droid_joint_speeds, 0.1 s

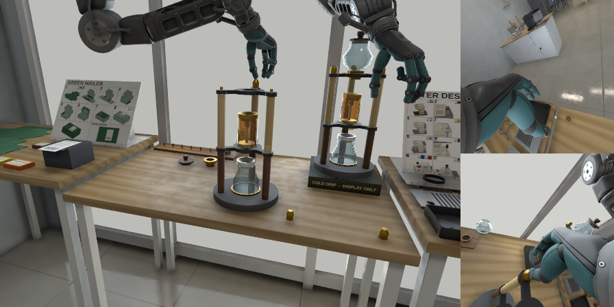R joints -11 -1 -66 112 15 -78 -42, 110 197 1103, 1 5 -100, -26 96 4, 29, tips 15 27 123, 23 71 126, 6 71 126, -10 40 66. L joints -5 59 -25 115 23 -50 46, 450 327 1073, 0 -1 -100, -100 1 0, 69, tips 15 -5 125, 24 -89 126, 6 -89 125, -10 -40 66. Torso joints 660. Base. Camera 859 -290 1146, -84 44 -32, 46 89 1

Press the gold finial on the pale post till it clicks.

[0.02, -0.04, -0.02, 0.09, -0.02, -0.12, 0.05, 0.56, 0.002, -0.015, 0.002, 0.000, 0.000, 0.000, 0.000, 0.000, 0.000, 0.000, 0.000, 0.000, 0.01, -0.01, -0.01, 0.00, 0.00, 0.00, 0.00, 0.28, 0.000, 0.000, 0.000, 0.000, 0.000, 0.000, 0.000, 0.000, 0.000, 0.000, 0.000, 0.000, 0.001, 0.000, 0.000, 0.00]
